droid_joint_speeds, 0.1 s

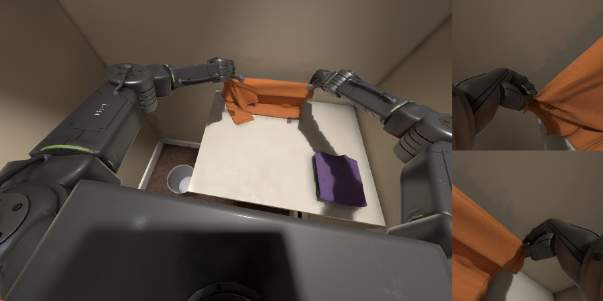R joints 76 37 -96 59 38 -26 60, 747 -277 160, 34 -1 -94, 94 0 34, 0, tips 13 42 101, 17 53 106, 3 49 105, -11 43 103, -24 45 92. L joints 78 18 -100 59 28 -41 78, 745 102 161, 34 0 -94, -94 0 -34, 0, tips 13 -41 101, 24 -45 104, 5 -49 105, -11 -43 102, -23 -45 91. Torso joints 809. Base. Camera 118 10 639, 44 8 -89, 17 -99 0

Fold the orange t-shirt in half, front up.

[-0.12, 0.10, 0.09, 0.18, -0.25, -0.05, 0.17, 1.00, 0.000, 0.000, 0.000, 0.000, 0.000, 0.000, 0.000, 0.000, 0.000, 0.000, 0.000, 0.000, 0.000, 0.000, 0.000, -0.07, 0.10, 0.01, 0.20, -0.17, -0.08, 0.14, 1.00, 0.000, 0.000, 0.000, 0.000, 0.000, 0.000, 0.000, 0.000, 0.000, 0.000, 0.000, 0.000, 0.000, 0.000, 0.000, 0.000, 0.000, 0.000, 0.00]
